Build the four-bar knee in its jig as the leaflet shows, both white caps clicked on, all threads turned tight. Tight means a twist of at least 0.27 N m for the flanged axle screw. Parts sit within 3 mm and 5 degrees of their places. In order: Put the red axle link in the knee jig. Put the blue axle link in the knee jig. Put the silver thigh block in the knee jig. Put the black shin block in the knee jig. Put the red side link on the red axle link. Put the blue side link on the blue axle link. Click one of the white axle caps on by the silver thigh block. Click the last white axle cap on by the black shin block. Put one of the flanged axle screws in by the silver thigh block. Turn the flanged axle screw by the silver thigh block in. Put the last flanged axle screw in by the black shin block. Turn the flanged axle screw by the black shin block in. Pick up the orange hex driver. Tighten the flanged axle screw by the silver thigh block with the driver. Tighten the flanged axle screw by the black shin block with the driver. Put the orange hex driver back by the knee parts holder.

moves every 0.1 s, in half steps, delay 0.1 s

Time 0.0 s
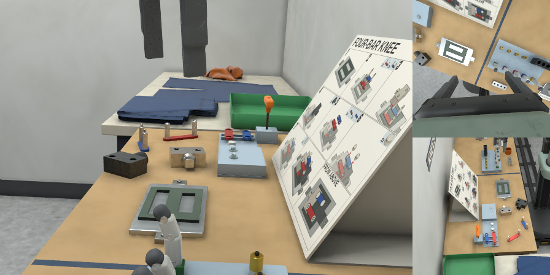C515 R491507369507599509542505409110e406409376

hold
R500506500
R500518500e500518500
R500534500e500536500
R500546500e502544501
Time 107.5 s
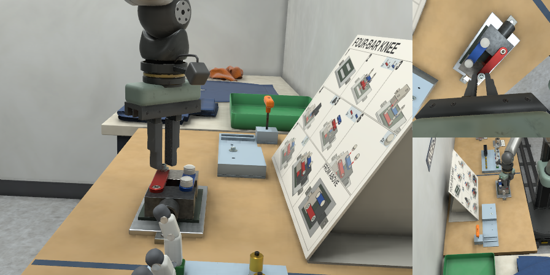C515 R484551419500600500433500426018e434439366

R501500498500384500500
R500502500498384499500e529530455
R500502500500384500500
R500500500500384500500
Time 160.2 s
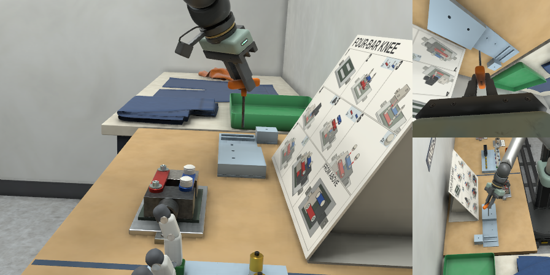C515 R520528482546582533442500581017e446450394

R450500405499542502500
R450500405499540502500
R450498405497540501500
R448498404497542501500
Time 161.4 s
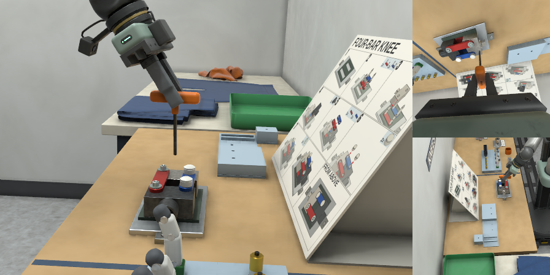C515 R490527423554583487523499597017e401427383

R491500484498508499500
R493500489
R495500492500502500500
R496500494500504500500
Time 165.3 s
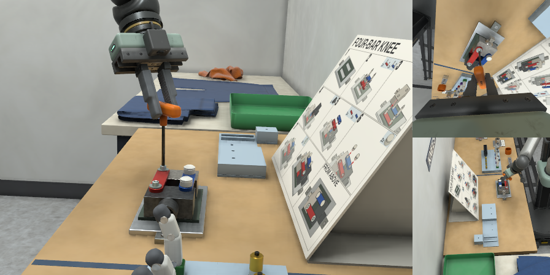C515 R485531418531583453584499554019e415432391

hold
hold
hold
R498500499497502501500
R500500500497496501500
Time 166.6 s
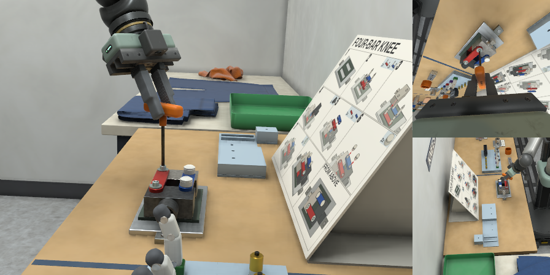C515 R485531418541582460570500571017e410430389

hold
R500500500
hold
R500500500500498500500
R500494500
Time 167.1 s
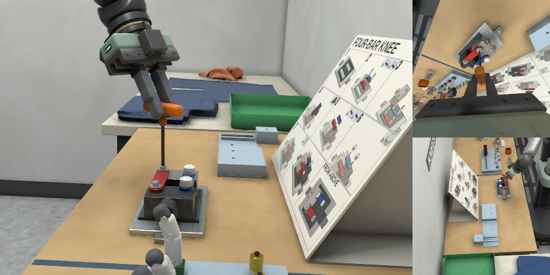C515 R485531418542582461568500573017e410430388

R500490500
R500492500
hold
hold
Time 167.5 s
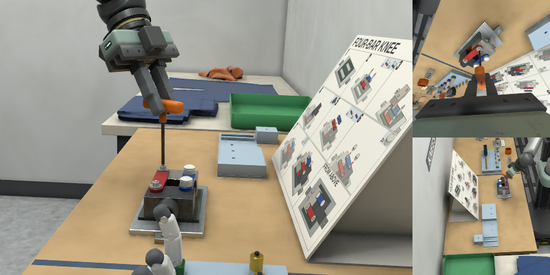C515 R485529418542582461568500574017e409430388

hold
R497486490500494500490
R494474476500484500500
R489482462500474500500
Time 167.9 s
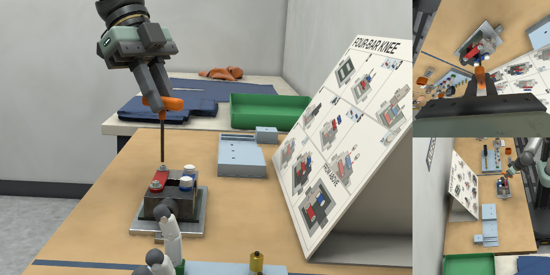C515 R485527417543582463565500576017e407429387

R487500455500470500500
R489506462500474500500
R491504473500482500500
R495502483500488500500
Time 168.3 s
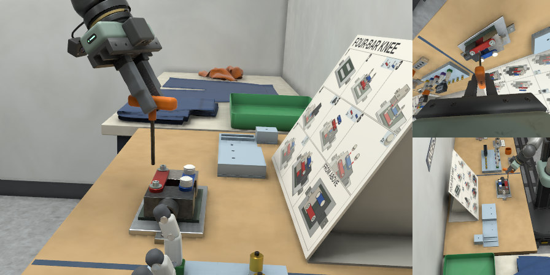C515 R483526409550582472550500587017e395427381

R497500490
R498502495500498500500
R499502497500498500500
hold
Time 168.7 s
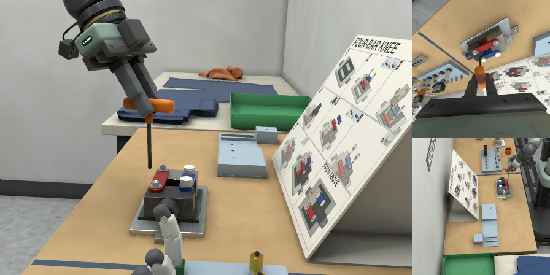C515 R482527406551582475544500590017e391426379

hold
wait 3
R509504482500500500504
R516508468
R513510471
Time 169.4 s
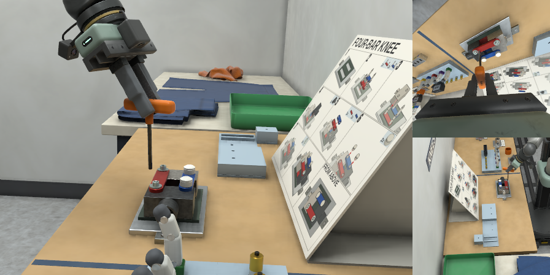C515 R483527405551582475544500590017e391426379

R508510484
R505512493
R501512498
R498506499500506500500
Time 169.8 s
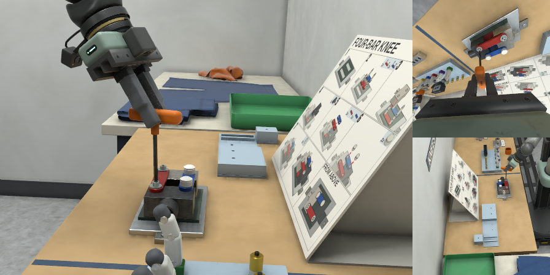C515 R485530400551582475544500590017e393426379

R500502500500512500500
R500500500500518500500
R501500498500524500500
R501500498500526500500
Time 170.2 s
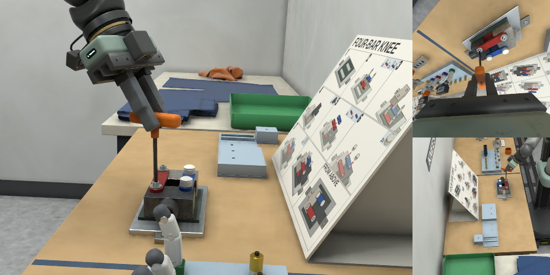C515 R485531400549582471551500586017e395427380

R499500497500528500500
R499500497500528500500
R499500497498528499500
R499500497498530499500
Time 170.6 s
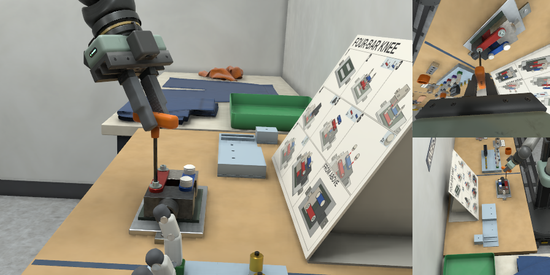C515 R485531400542582461568500574017e401427382

R499500497500530500500
R499500497500530500500
R498500499499530497500e532508505
R498500499498528499500
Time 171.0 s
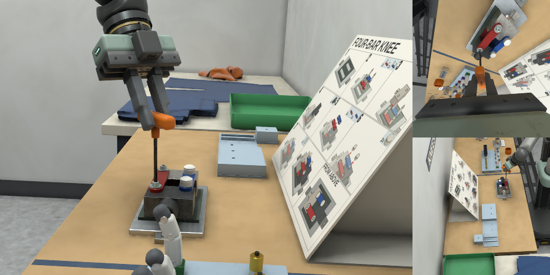C515 R484531399533582453582500558017e406429384

R500500500500524500500
R500500500500518500500
R498500499498516499500
R498500499498514499500
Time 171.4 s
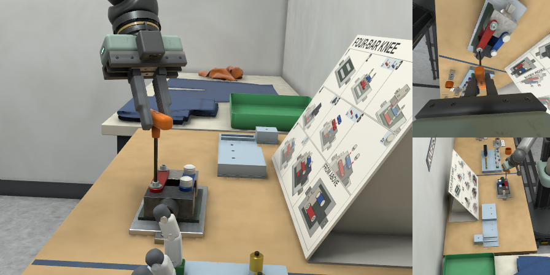C515 R484531400526582449589500546018e411430385

R498500499498510499504
R498500499500510500500
hold
hold
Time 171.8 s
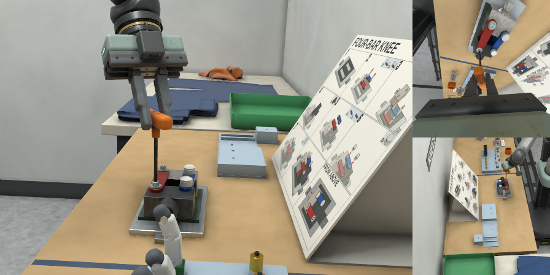C515 R484531400524582448591500542019e411430385

R498500499497508501500
hold
R498500499498506499504
hold
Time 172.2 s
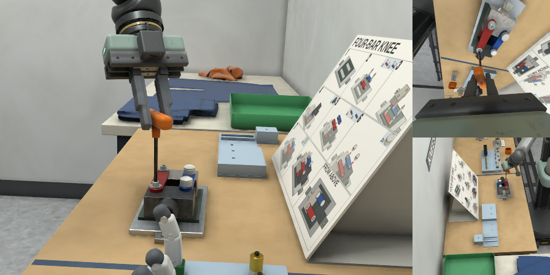C515 R484531400523582448591500541019e412430385

hold
hold
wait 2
R499500497497502501500
R501500498497496501500
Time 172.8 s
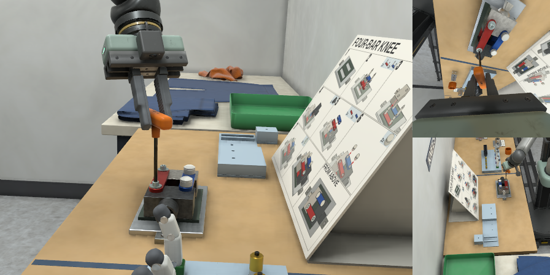C515 R484531400524582448591499541019e411430385

R500500500498488499500
R500500500500482500500
R500500500499480502500
R499500502499480502504
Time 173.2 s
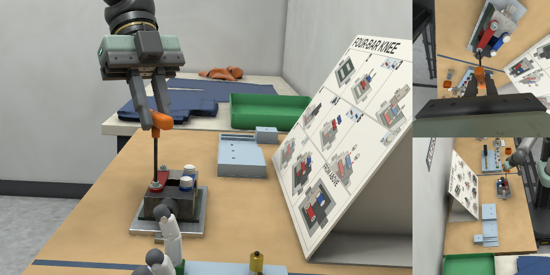C515 R484531399529582450586499550018e409429385

R499500502500482500500
R499500502500488500500
R500500500499492502500
R500500500499494502500
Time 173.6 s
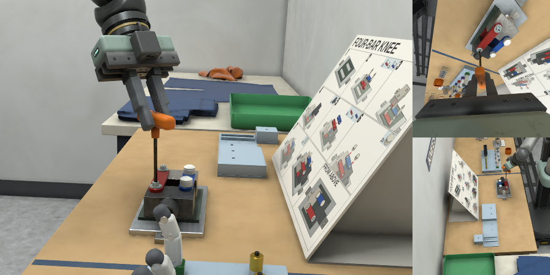C515 R484531400535581454579500561017e405428383

hold
R500500500500498500500
hold
R500498500
